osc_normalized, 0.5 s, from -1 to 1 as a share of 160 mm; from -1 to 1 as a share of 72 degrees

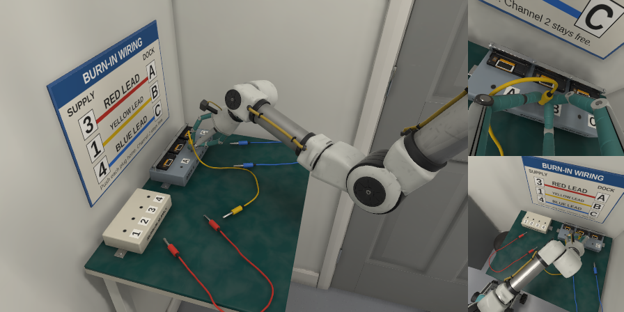R 681 -497 65, 70 -9 -70, -15 -99 -2, 7, tips 0 -13 198, 5 7 197, -3 7 197. Base. Camera 319 288 669, 22 -76 -60, -96 -28 0

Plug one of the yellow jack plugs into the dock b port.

[-0.001, 0.000, -0.092, 0.000, 0.000, 0.000, 0.60, 0.000, 0.000, 0.000, 0.000, 0.000, 0.000, 0.000, 0.000, 0.000, 0.000, 0.000, 0.000]
